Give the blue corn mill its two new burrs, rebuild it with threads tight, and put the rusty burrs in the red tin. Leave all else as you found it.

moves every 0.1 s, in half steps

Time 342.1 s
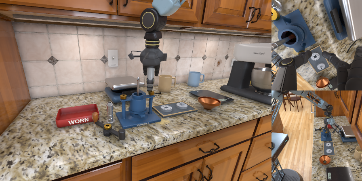C518 R514547407502599517512483598032t500472675i530623659m500527678r470622660e581410331

R478500478500512500500t500499501
R487500468500512500500t500497501
R500500462500512500500t500495501
R515500463496512501500t500493501
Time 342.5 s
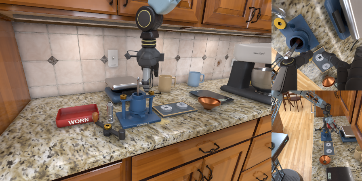C518 R511546400503599517522483596028t500476674i530623659m500527678r470622660e579410327

R530504469486512503500t500491502
R531514479478512505500t500491502
R518520484477510506500t500493502
R506520485480508504500t500494502
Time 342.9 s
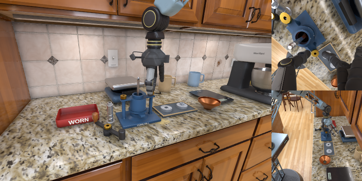C518 R515549395501600503530497595037t500467676i530623659m500527678r470622660e582409329

Rt500499501
Rt500502499i500501499r500503497
R500498500t500504499
Ri500502498
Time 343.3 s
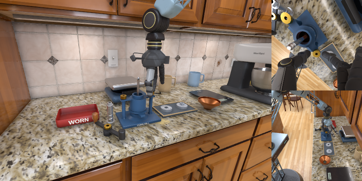C518 R515549394500600500531499595036t500468676i530623658m500527678r470622660e583410331

R501496504504500499500r500504496
R503486508513500496500
R511484509519500494500
R525488506523500492500r500503497
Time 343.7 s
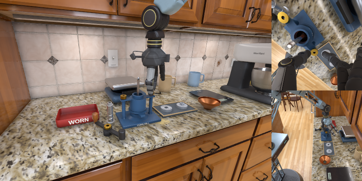C518 R516547396503599510531490594036t500468676i530625657m500527678r470622660e582409328

R535494511519500494500
R535496522t500503499
R524500534t500505499
R509502541r500503497
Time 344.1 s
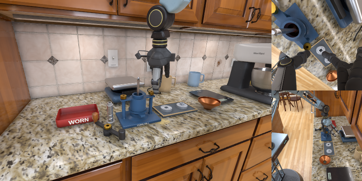C518 R523546401505599516530483594037t500467676i530625657m500527678r470621661e584407324

R492502539t500506499
R477504533e487518525
R465502522r500503497
R465500509t500499500
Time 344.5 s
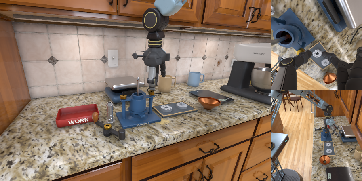C518 R518546407505599516531483594032t500472675i530625657m500527678r470619662e581410329

R464500493t500498500r500503497
R468498481r500503497
R479500469t500497501r500503497
R493500460t500495501r500503497
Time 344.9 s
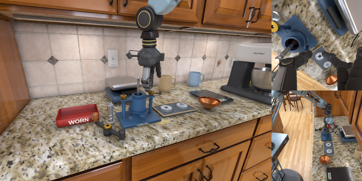C518 R512546403505598517531483594030t500475674i530625657m500527678r470616664e578411328

R508502460494500502500t500494502
R525506468487500504500t500492502r500505496
R528512476479500507500t500492502r500506495
R516518480477500506500
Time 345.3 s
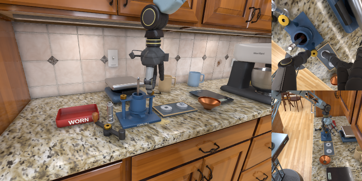C518 R515547396502600507532493595036t500468676i530625657m500527678r470618663e582409328

R504520486480500504500r500505496
Rt500501500r500505496
R501500497t500503500r500505496
Rr500503497
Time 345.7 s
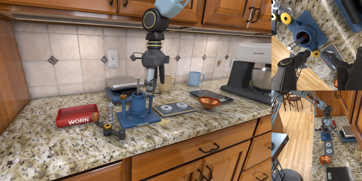C518 R515549394500600500532500595036t500468676i530625657m500527678r470623659e583410332

hold
R501496504504498499500
R503488508513500496500
R511484509521500493500
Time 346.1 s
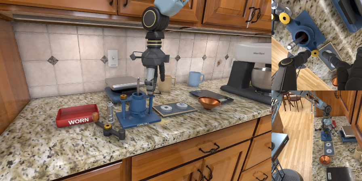C518 R515547396502600506531493595035t500469676i530625657m500527678r470624657e583409330

R525488506523500492500
R536494513517500494500t500501499
R535498522509500497500t500503499
R523502532
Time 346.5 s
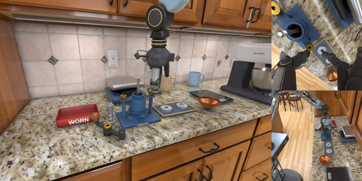C518 R522546398505599516530483594038t500466677i530625657m500527678r470624657e584407324

R509502539t500505498
R504500537t500506498
R507502527t500505499
R515502499t500501500
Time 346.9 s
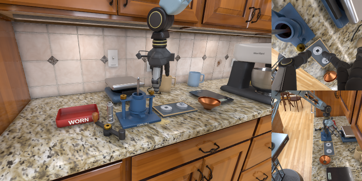C518 R524546405506599516530483594033t500472675i530625657m500527678r470624657e584408327

R515498468t500499501
R502500449496500501500
R481504449487500504500
R461508466479500507500
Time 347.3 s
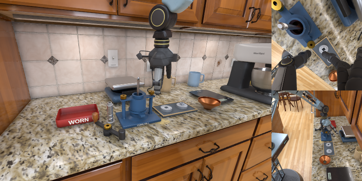C518 R522547395503599511531489594034t500470676i530625657m500527678r470624657e586406325

R449514487477500508500
R456514500481500506500
R476510504
hold
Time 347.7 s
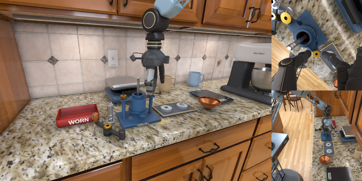C518 R515549394501600500531500595034t500470676i530625657m500527678r470624657e583410331

hold
hold
Rt500503500m500497500
Rt500505500m500495500
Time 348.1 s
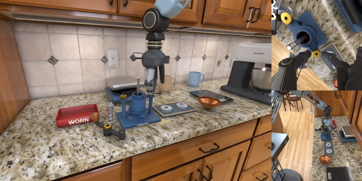C518 R515549394500600500531500595032t500471676i530625657m500526678r470624657e583410332

Rt500505500
Rt500505500m500495500
Rt500501500m500495500
Rt500504499i500499501m500495498r500499501
Rt500515494i500494505m500478490r500495504
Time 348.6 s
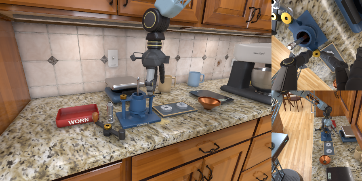C518 R515549394500600500531500595023t500475676i530624657m500521678r470624657e583410332

Rt500527488i500493506m500463480r500493506
R500498500500484500500t500530485i500493506m500458476r500492506
R500498500500452500500t500531485i500492506m500457475r500492506
R500498500500430500500i500492506m500456475r500492506
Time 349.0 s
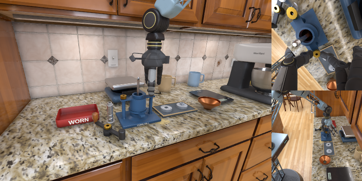C518 R515549394500600500509500600019t500477675i530615665m500520677r470615665e584410333

R502496499500424500500i500492506r500492505
R502496499500422500500i500492505r500492505
R500494500500422500500i500492505r500492505
R500494500500422500500i500493504r500492505
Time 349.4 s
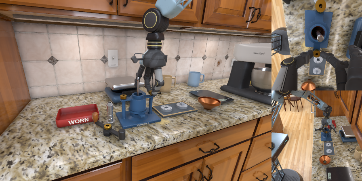C518 R515549394500600501454500589019t500477675i530606671m500520677r470605671e588410337

R502494499500422500500i500493504r500492505
R502492499499424498500i500494503r500492504
R502492499499424498500
R502492499500440500500i500496502m500455474
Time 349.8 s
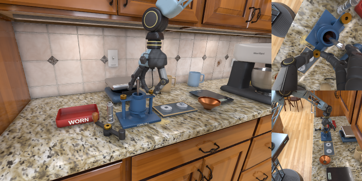C518 R515548394500600501414500551019t500478675i530599675m500520677r470597676e592411341

R502496499500470500500i500496501r500497501
hold
hold
hold
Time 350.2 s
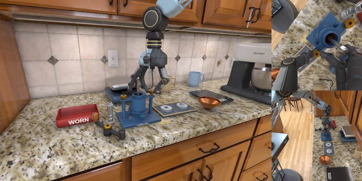C518 R515548394500600501410500544019t500478675i530595676m500520677r470594676e593411342

R502492499
R500482500
R500466500
R499452498
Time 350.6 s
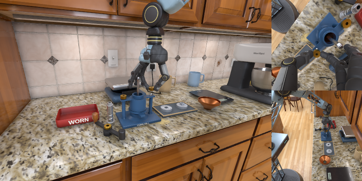C518 R515543394500600501410500544019t500478675i530595676m500520677r470594676e594410340

R497432497
R489418493498498501500
R475412489
R463420483
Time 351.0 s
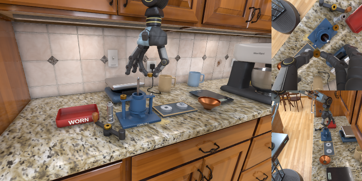C518 R511526393500600500410500544019t500478674i530595675m500520677r470594676e597406335

R445436474
R432456468
R420480463499498498500
R410500458
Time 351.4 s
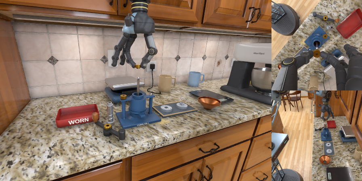C518 R496519385501600500410501543019t500478674i530595675m500520677r470594676e592407333

R405518456500498500500
R407528455
R410538456e439538518
R412546458501498502500
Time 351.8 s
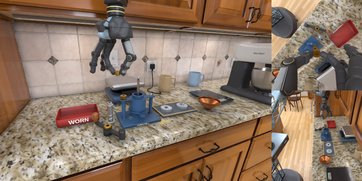C518 R477525376501600500409501543019t500478674i530595675m500520677r470594676e579414336

R413552459
R415556459501498502500
R417558460
R420562461501498502500
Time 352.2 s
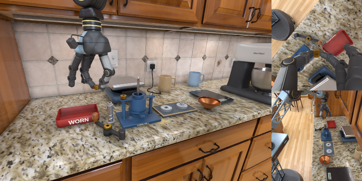C518 R459537368501600500409501541019t500478674i530595675m500520677r470594676e564425338

R422564463
R422566463501498502500
R423566464
R423568464501498502500
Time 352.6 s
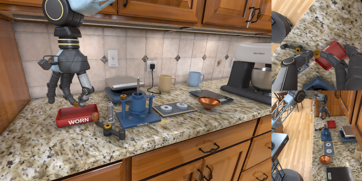C518 R442551360501600500409501540019t500478674i530595675m500520677r470594676e549438337

R425570466
R428572467
R435570469
R442564473501498502500
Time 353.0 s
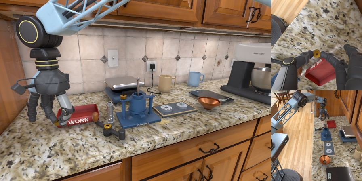C518 R428566353501600500408501540019t500478674i530595675m500520677r470594676e535454334

R455554479
R470544485
R485532492
R495524497
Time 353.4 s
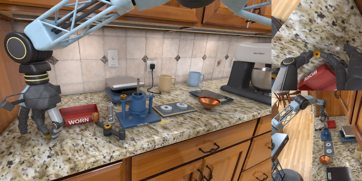C518 R422575350501600500408501539019t500478674i530595675m500520677r470594676e528464332

R501516502
R501512502501500502500
hold
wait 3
Rt500515494m500475489
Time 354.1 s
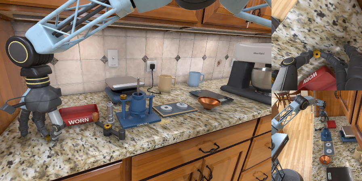C518 R422577350500600500408500539019t500478674i530595675m500520677r470594676e528465332

Rt500499500m500499500
Rm500500501
R502502499t500499500m500500499
Rm500500499
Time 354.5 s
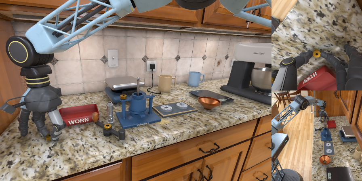C518 R422577350500600500408500539023t500476675i530595675m500522678r470594676e528464332

Rt500499500i500502499m500501500r500502499
Rt500495500i500504498m500505500r500504498
Rt500492501i500516492m500507501r500515492
Rt500490501i500520489m500508500r500520489
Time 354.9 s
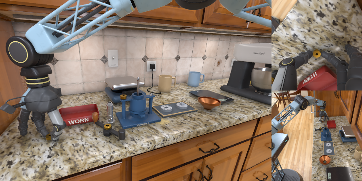C518 R422577350500600500408500539029t500473674i530601673m500525677r470599674e528464332

Rt500490502i500516490m500507501r500520488
Rt500491502i500514490m500506501r500515490
Ri500510492r500510492
Rt500499501m500499500r500506494
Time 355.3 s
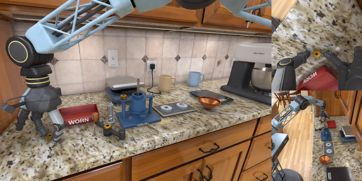C518 R422576350500600500408500539042t500466676i530621660m500532678r470621661e528464332

Rt500507498i500499500m500488497r500502498
Rt500515496i500496504m500477493r500498502
R500498500t500520494i500492506m500471490r500495504
R500486500t500497502i500504497m500508503r500505496
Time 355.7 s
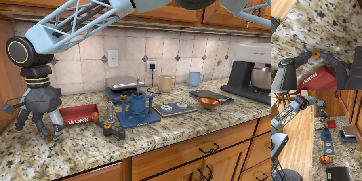C518 R422577350500600500408500539021t500474674i530619662m500518674r470618663e528464332

R502470499t500493502m500513504
R502472499t500492503m500515504r500507494
Rt500496501m500507501
Rt500499500m500501500
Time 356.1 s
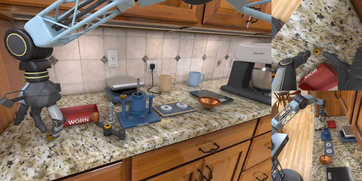C518 R422572350500600500408500539041t500468676i530624657m500532679r470625657e529462332

R500500500m500498499
hold
hold
R502488499m500499500
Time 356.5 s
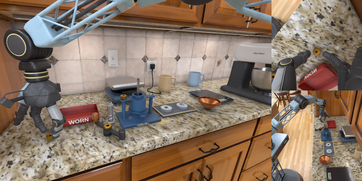C518 R422572350500600500408500539039t500468676i530625657m500530678r470625657e529462332

R502476499
R502478499
hold
hold
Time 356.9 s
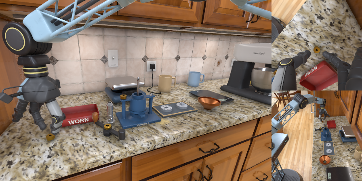C518 R422569350500600500408500539038t500468676i530625657m500530678r470625657e529460331

hold
R510486505500504500500t500502500m500499500
R521472512500512500500t500503499m500496499r500499500
R541460522500522500500t500508498i500497502m500489497r500497503
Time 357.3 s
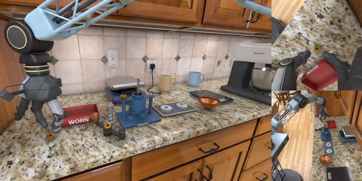C518 R424567351500600500410500543036t500469676i530625657m500529678r470624657e531458332

R560454529500530500500t500502500i500500499m500498500r500500499
R578450539498542501500t500499501i500501499m500502501
R592446548498554501500t500497501
R601446551499562498500r500503497
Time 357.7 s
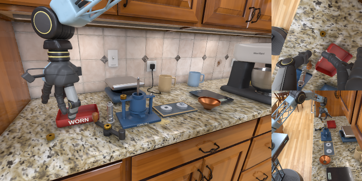C518 R439557359499600500426499568032t500471676i530625657m500527678r470620661e543442333

R601450551499564498500r500503497
R601454551499566498500r500503497
R604456554497566499500
R604458552497562499500r500506495
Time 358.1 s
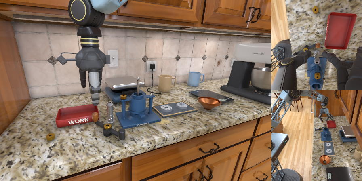C518 R460547370499600500466500594034t500470676i530625657m500527678r470618663e557426331

R602464553499556498500
R589474546499544498500
R574482539499534498500
R553496527499522498500
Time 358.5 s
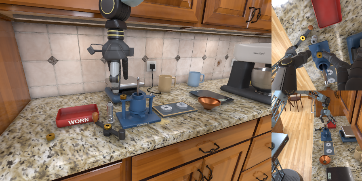C518 R478541379499600500497500600034t500470676i530625657m500527678r470624658e569417330

R535506518499514498500
R518508509
hold
hold
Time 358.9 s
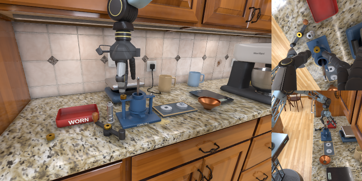C518 R484542382500600500506500600034t500470676i530625657m500527678r470624657e571416330

hold
R501512502502502499500
R503524503
R503532501
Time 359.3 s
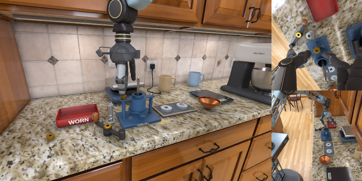C518 R484544382500600500507500600034t500470676i530625657m500527678r470624657e569417330

R501534502
R500528500
R500518500
R502508499
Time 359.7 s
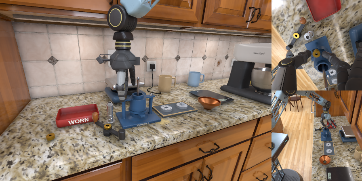C518 R484550382500600500507500600034t500470676i530625657m500527678r470624657e568419331

hold
R500500500
hold
Rt500502500m500499500
Rt500505500m500495500
hold
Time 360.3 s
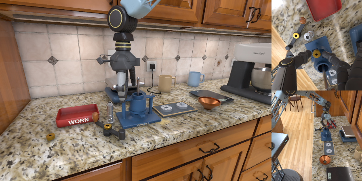C518 R484551382500600500507500600032t500471676i530625657m500526678r470624657e567419331

Rt500505500m500495500
Rt500505500m500495500
Rt500501500m500499500
Rt500512496i500497503m500483493r500498501
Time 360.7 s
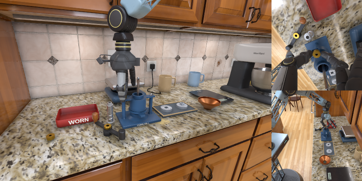C518 R484550382500600500507500600024t500475676i530625657m500522678r470624657e567419331

Rt500523490i500493506m500466483r500495504
R500500500500496500500t500530485i500493506m500457475r500492506
R500498500500468500500i500492506r500492506
R500498500500440500500t500530485i500492506m500456475r500492506
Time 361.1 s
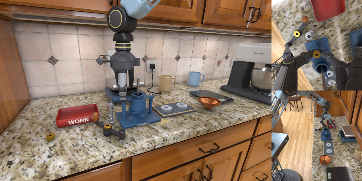C518 R484551382500600500492500600019t500477675i530616664m500520677r470616664e568419332

R501498502500424500500i500492506r500492505
R503496501500422500500t500530486i500492505r500492505
R503496501500422500500i500492505r500492505
R500498500500422500500i500492505r500492505
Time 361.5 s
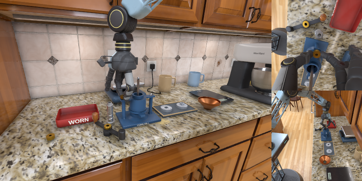C518 R484551382500600501439500579019t500477675i530607670m500520677r470607670e571419337

R502498499500422500500i500492505r500492505e521508533
R503498501500428500500r500492504
R503498501499454498500r500492504
hold
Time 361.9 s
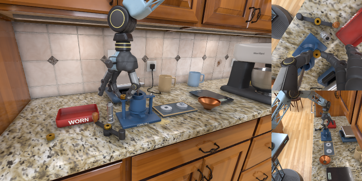C518 R484551382500600501412500547019t500478675i530600675m500520677r470597675e575421343

hold
hold
Rt500516494m500475490
Rt500499500m500499500r500501500
Rm500500501
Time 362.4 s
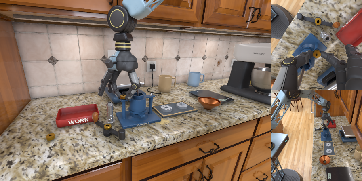C518 R484551382500600501412500547021t500477675i530600675m500521677r470596676e575421343

Rm500500499
Rt500500499m500500499
R500500500t500499500
Rt500496500m500503500
Rt500496500m500503500
hold
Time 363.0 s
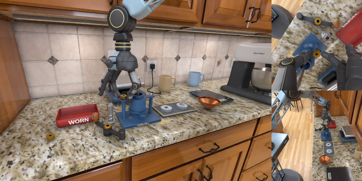C518 R484550382501600501412500547030t500472675i530600675m500525677r470597676e575421343

Rt500498500i500511493m500502500r500512493
R498494501502502506500i500514491r500517490
R492484503506506513500t500499501i500515490m500502501r500518489
R494480513511510520500t500499501i500514489r500516489
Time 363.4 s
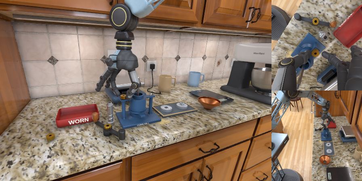C518 R483549383495600504414494550034t500470676i530614666m500527678r470614666e576419342

R500484525513512521500i500511491r500511491
R499492536509512516500t500501500r500507494
R490496539505512509500
R479502532501512504500t500504499
